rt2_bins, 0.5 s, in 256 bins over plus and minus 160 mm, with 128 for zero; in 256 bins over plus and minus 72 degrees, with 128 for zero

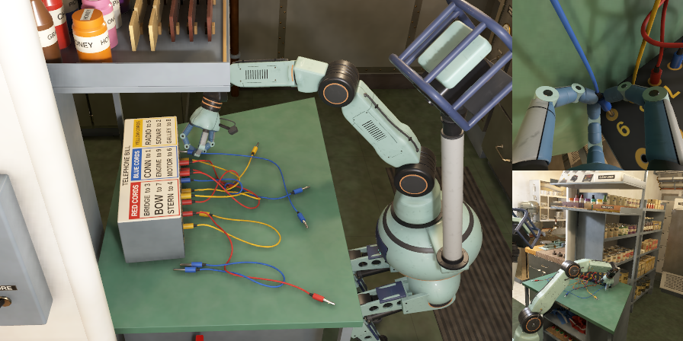R 647 -66 24, 34 40 -85, 68 53 51, 6, tips 0 -8 131, 12 11 133, -10 0 130. Base. Camera 521 1277 1112, -4 -76 -65, -100 3 2

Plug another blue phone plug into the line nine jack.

0 139 128 132 136 102 118 255 128 130 127 126 126 126 130 127 126 128 128 128
